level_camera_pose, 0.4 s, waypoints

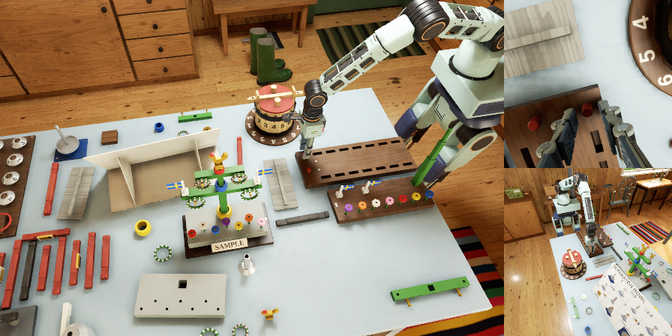R 200 1074 854, 0 100 0, -19 0 98, 32. Base. Camera 1108, 0 81 58, 100 0 0
R550768464500600500481500598032 B500500500

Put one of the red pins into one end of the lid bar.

R550771464499600500481500598032
